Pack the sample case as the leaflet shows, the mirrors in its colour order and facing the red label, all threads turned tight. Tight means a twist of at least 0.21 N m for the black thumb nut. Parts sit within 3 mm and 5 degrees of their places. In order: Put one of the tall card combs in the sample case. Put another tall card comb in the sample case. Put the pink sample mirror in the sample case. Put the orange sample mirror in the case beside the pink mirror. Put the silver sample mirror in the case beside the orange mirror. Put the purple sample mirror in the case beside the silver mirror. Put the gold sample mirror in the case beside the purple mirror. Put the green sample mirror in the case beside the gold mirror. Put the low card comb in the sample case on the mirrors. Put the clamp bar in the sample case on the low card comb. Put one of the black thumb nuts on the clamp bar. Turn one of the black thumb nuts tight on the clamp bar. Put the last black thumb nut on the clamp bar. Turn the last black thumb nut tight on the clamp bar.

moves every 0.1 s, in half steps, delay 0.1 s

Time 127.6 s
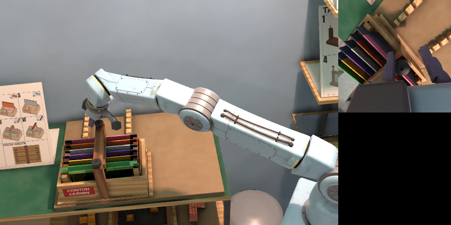C541 R422762535466592517545500589044e511712488

R535502525
R538500504
R543500486
R540500474e518428469
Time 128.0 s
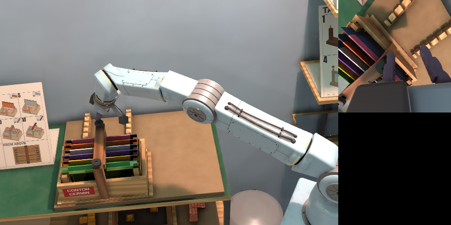C541 R430763539466592517545500589044e516699487

R527498468e513448468
R508500464
R492500462
R478500462
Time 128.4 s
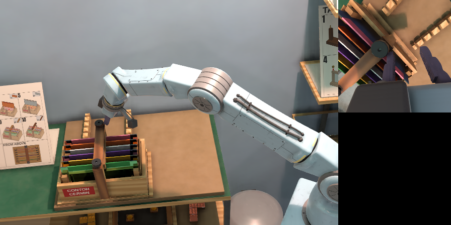C541 R434763534466592518546500589044e517692482

R469498463
R459496477
R460494500
R473496513
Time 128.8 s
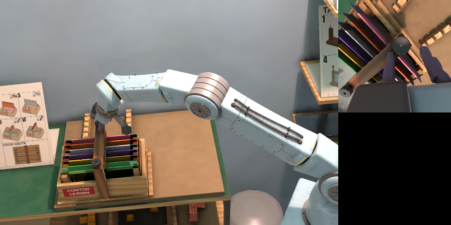C541 R428762528466593517545500589044e514697480

hold
hold
hold
R488504510
